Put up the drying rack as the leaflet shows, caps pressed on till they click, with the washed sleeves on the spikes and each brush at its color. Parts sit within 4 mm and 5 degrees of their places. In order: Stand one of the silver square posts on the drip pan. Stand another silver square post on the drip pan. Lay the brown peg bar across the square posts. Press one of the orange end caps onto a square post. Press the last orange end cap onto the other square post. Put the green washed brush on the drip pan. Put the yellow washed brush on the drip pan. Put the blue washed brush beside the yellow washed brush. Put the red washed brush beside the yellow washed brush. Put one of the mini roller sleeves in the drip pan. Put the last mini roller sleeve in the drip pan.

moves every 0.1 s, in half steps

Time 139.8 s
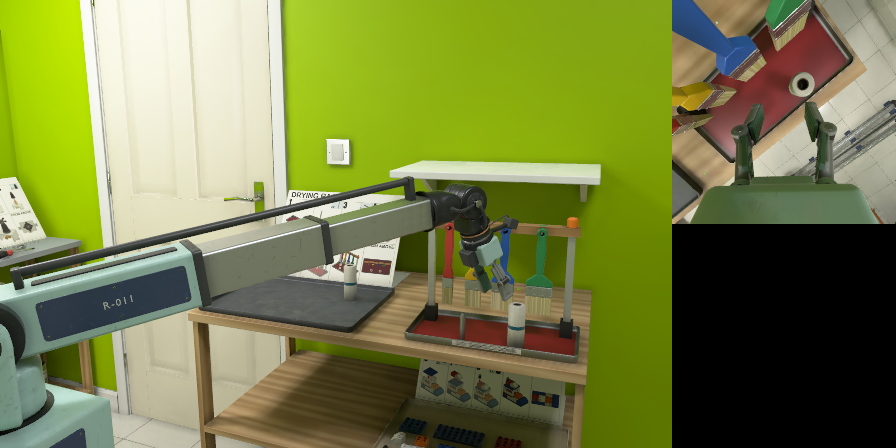C511 R585597561537591520548500412054e545550537

R375484571500484502500
R372492576500482502500
R372494578500482502500
R372494578500482500500
R373494581500482500500
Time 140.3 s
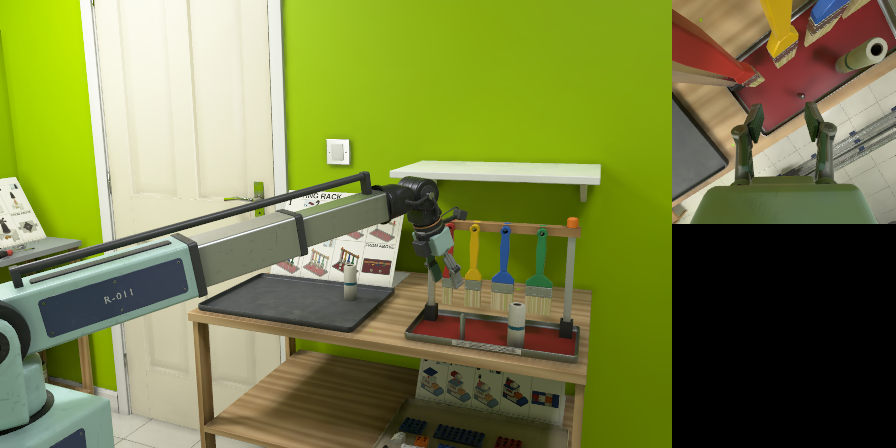C511 R561595576534591524557500418054e523547547

R375496585500482500500
R380496590500482500500
R385496597500482500500
R388496601500482502500
R393496608502480502500
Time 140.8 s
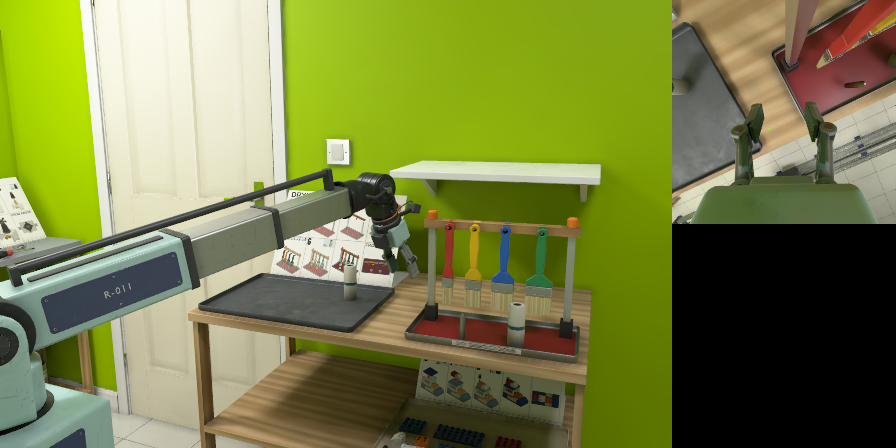C511 R538594594531591527567500426054e504547561

R398496613502480500500
R404496616502480500500
R408494619500482500500
R411494621502482500500
R411494623502482500500
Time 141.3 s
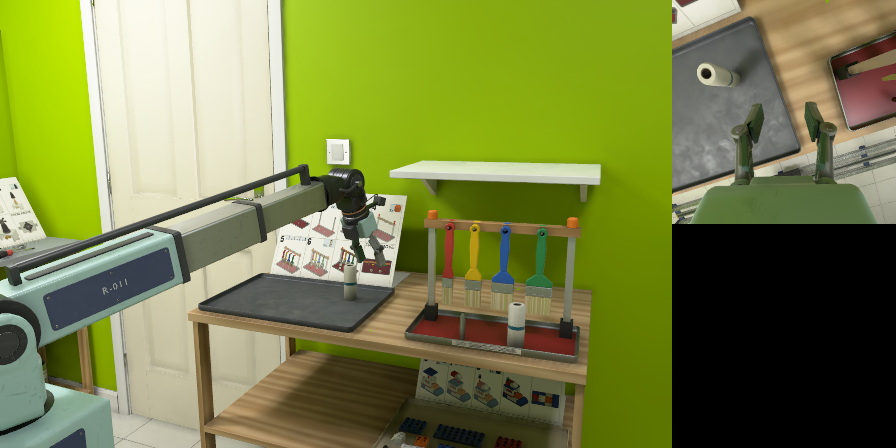C511 R520593617527591532576500435054e490546579

R413496622502482498500
R416498618502482498500
R432510606502486498500
R449522591502488500500
R473534566
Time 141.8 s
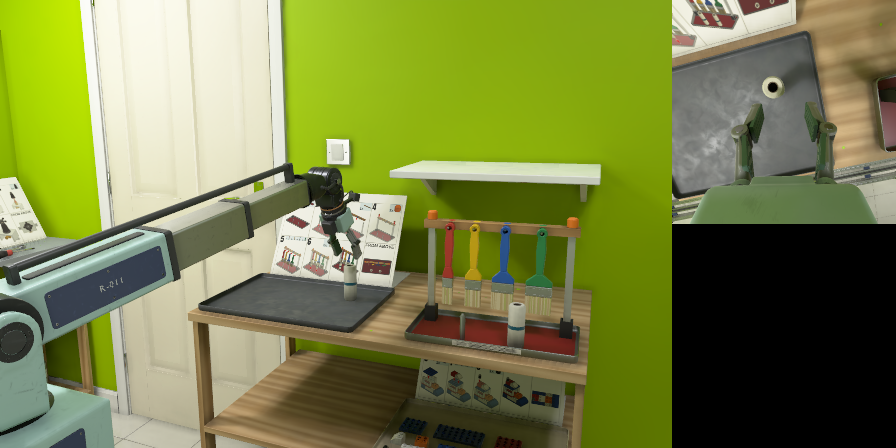C511 R506595638525590535582500442054e478547597

R491538543
R500528522500498500500
hold
R501508504
hold
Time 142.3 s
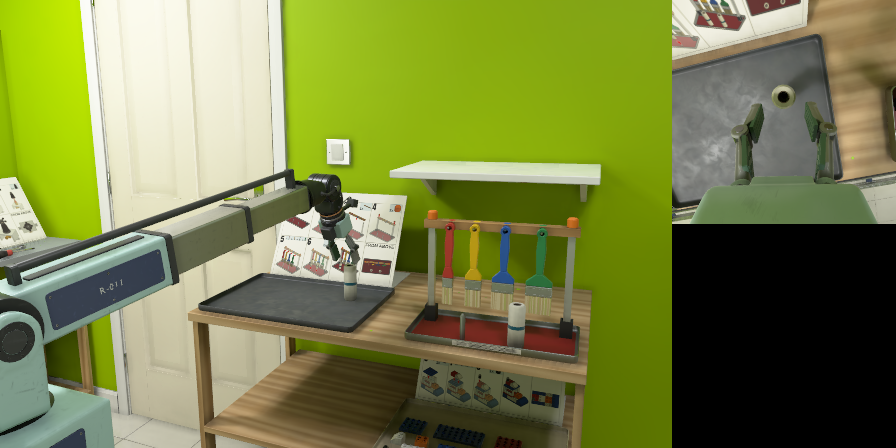C511 R506599642524590536582500443054e478551602

R500502500
hold
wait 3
R503514505
R508528511
R512544516
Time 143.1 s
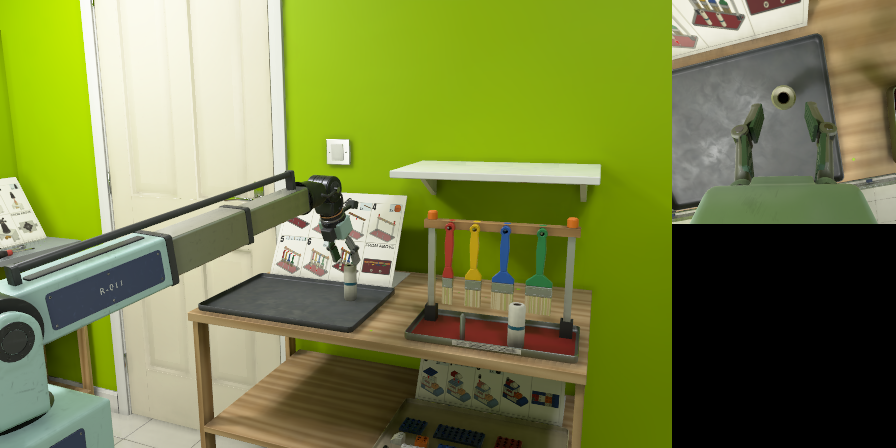C511 R506601643524590536582500443054e479553602

R513552520
R513550518
R511544518
R508530511
hold
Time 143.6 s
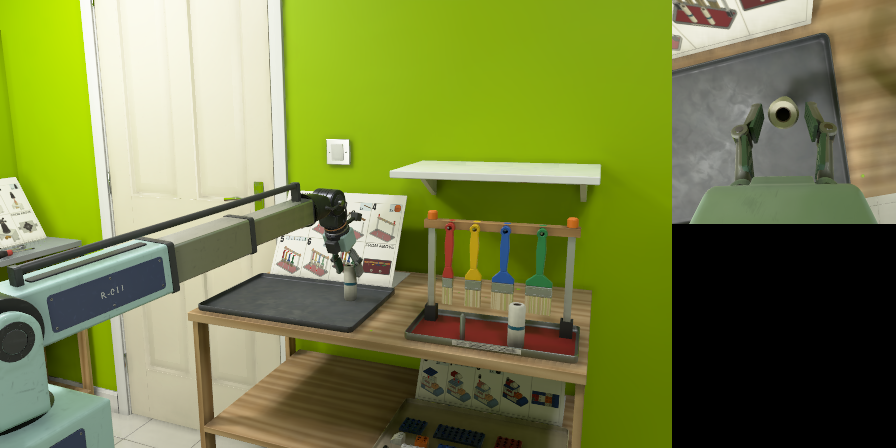C511 R509610646524590535582500443054e481560606

hold
R500502500502500500468
hold
hold
hold
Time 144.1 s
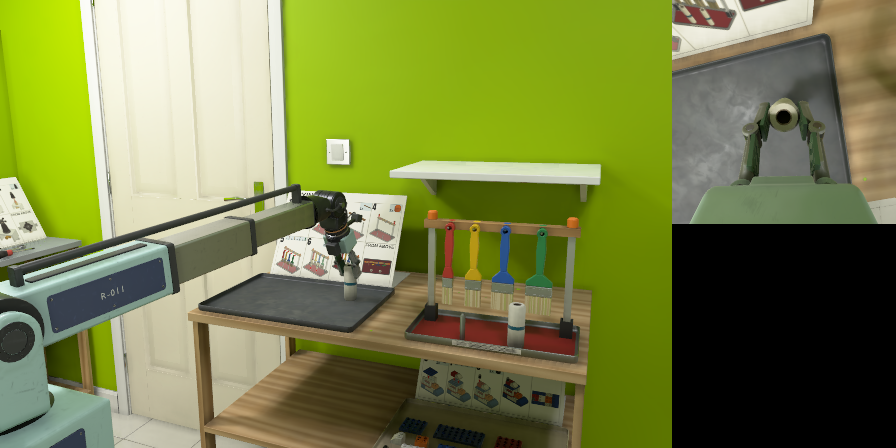C511 R509611646524590536582501443035e481561605

hold
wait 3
R500482500
R502462498
R509442485
R518436466498504500500
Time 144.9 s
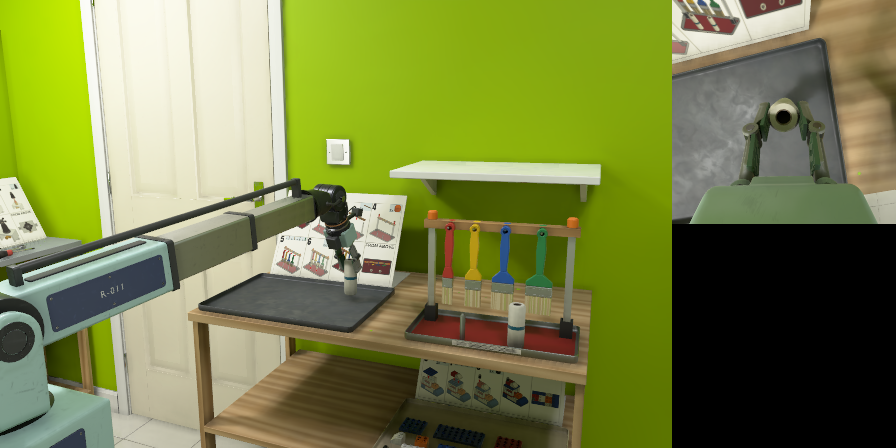C511 R509605646524590536582501443035e481557605

R531446434498508500500
R544460406498514500500
R556472383500516500500
R563478373500518500500
R566482369500518500500
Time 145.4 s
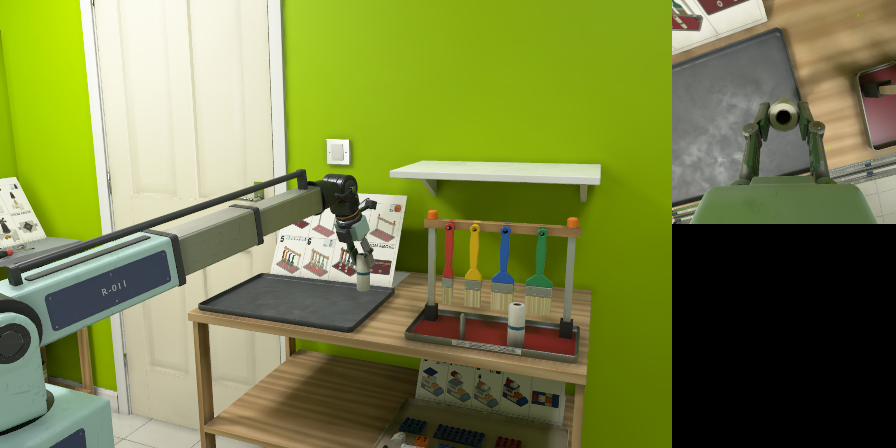C511 R519598626527590533577501436035e487550590

R568482367500518500500
R574482370500520500500
R579480375500520502500
R588480381500520502500
R596480386500520500500
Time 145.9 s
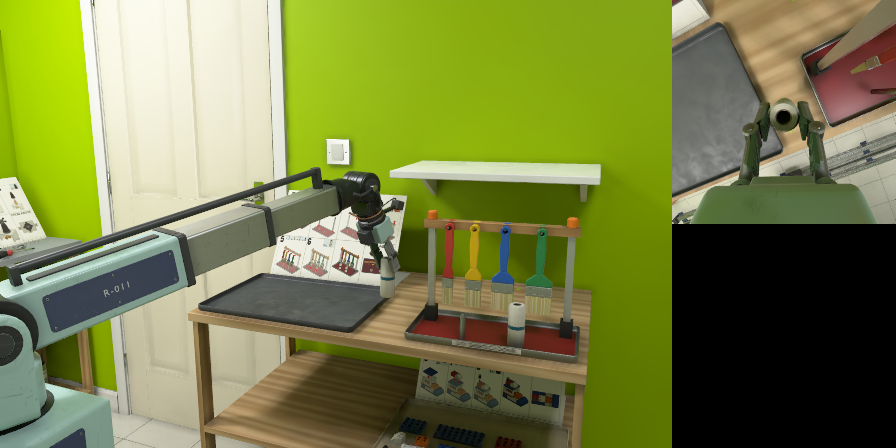C511 R534594602530590530568501427035e497547569

R605482392500518500500
R610482398500518500500
R615480405500518500500
R618480410500520498500
R618480412500520498500
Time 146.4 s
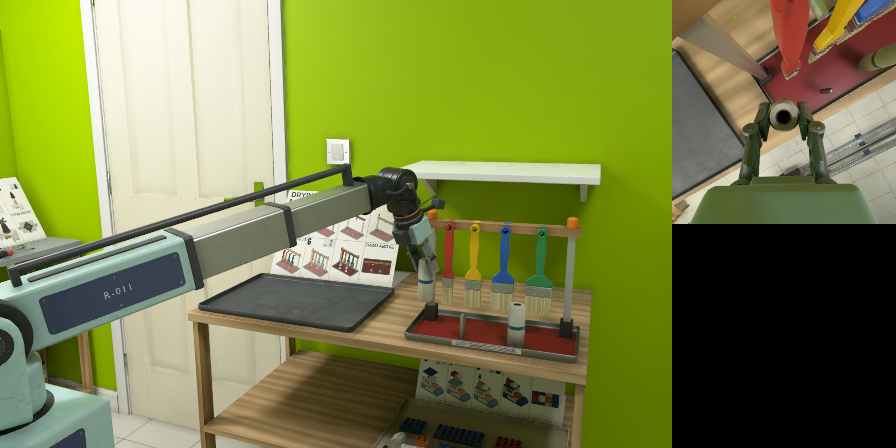C511 R555590582534590526559502419035e514544554

R613482417500518498500
R597486429500514498500
R576494446500512498500
R549508463
R528520480
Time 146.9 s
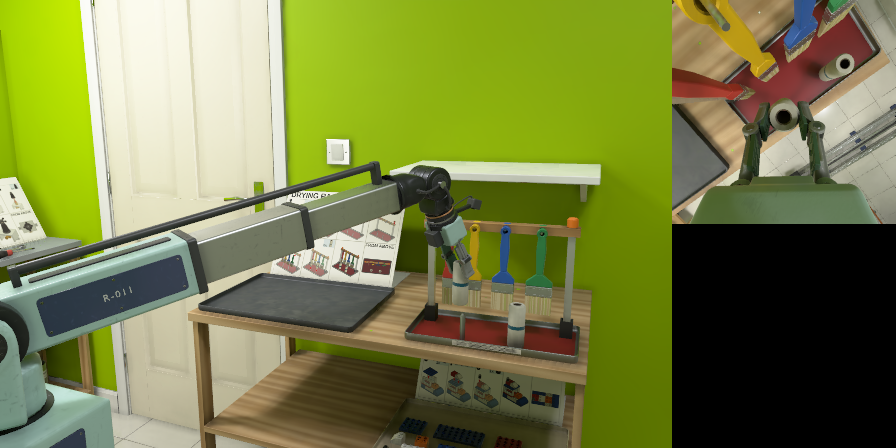C511 R571589571537590524551502414035e529542545

R511522492
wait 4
R500500500
hold
hold
hold
R500504498498500502500
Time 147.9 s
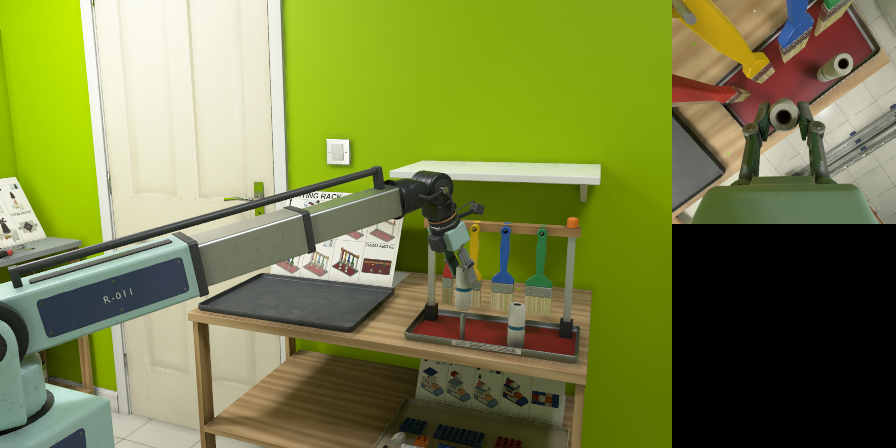C511 R572591570537590523551501414035e530544544

R500508498498498502500
R500514498
R500518500498498502500
R500522500
R500524500
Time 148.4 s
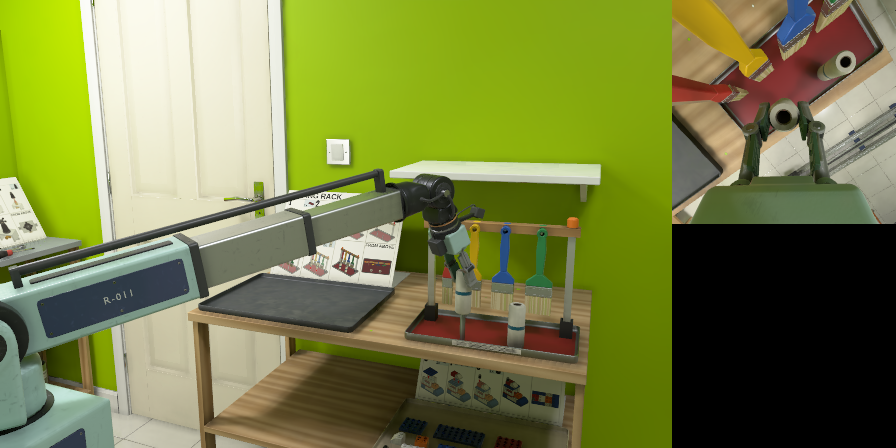C511 R572594570536591522552501414035e530546544

R500534500
R498542500
R498552500
R500554500
R500554500
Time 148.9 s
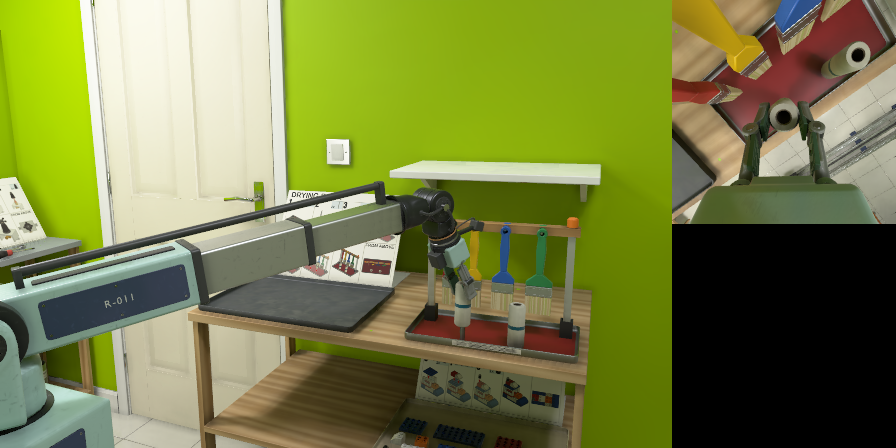C511 R572602570536591522552501414035e530553544

R500546500
R500536500
R500526500
R500518500
R500512500
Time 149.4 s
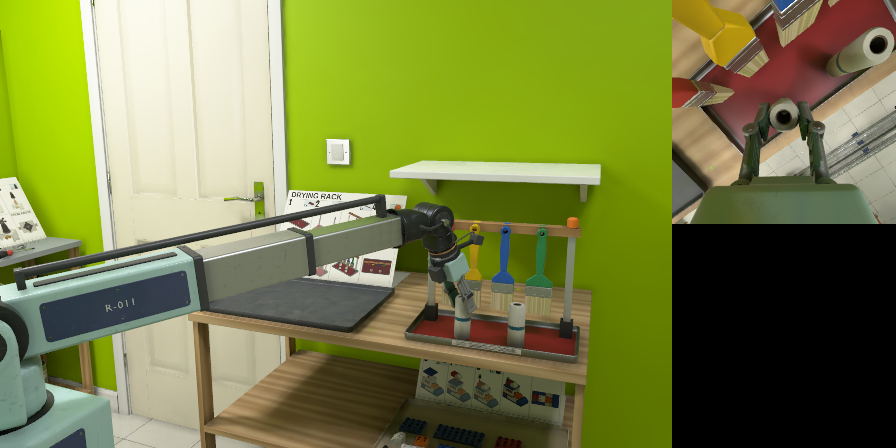C511 R572609570536591522552501414035e530560544

R500508500
hold
hold
R500502500500500500519
R500500500
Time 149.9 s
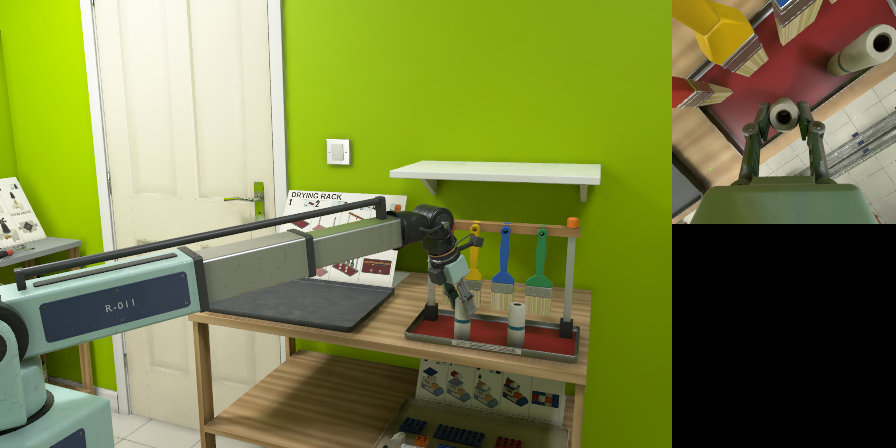C511 R572610570536591522552500414035e530560544

hold
hold
hold
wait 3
R492486497
R487468492
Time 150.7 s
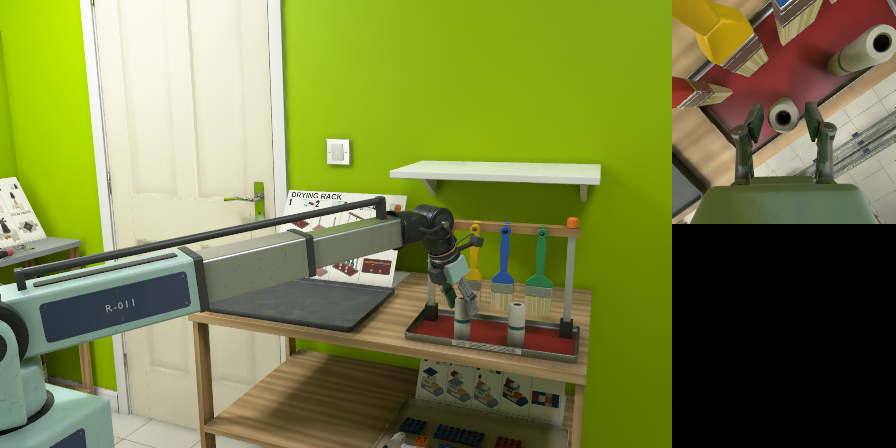C511 R572610570536591522552501414054e530560544

R475442482
R466422472500500500526
R455412452
R450410435
R445416418
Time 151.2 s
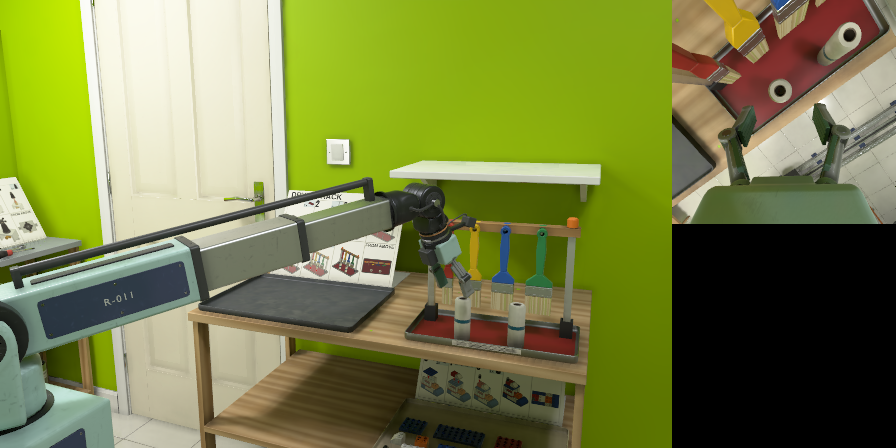C511 R565596563536591522552500414080e523548538

R444422408
R446432408
R451440415
R460454433
R472466449
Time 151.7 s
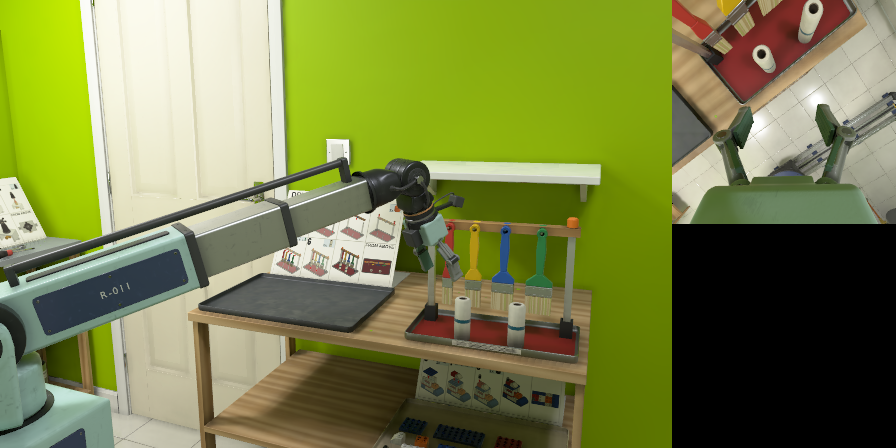C511 R555583547536591522552501414080e513537523

R482480471
hold
hold
R500500498
hold
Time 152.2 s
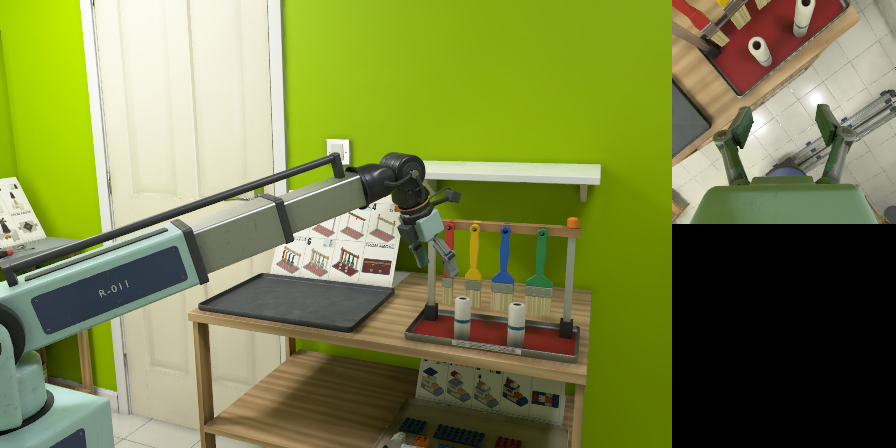C511 R553580543536591522552501414080e511535519

hold
hold
hold
hold
hold
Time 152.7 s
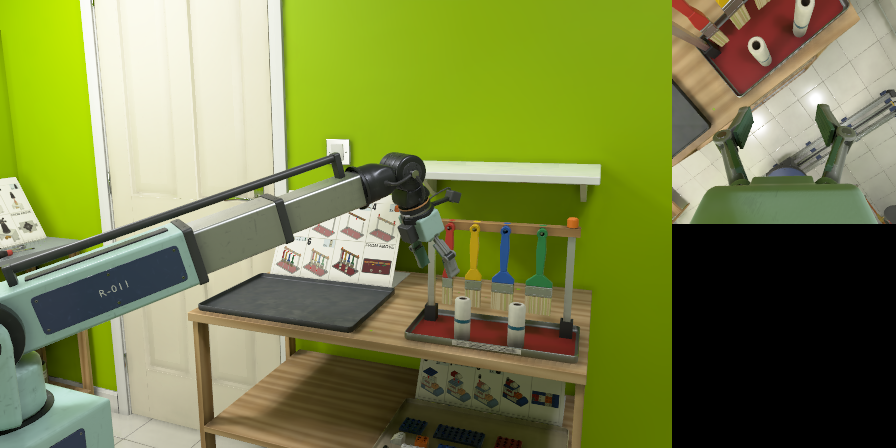C511 R553580543536591522552501414080e511535519

done
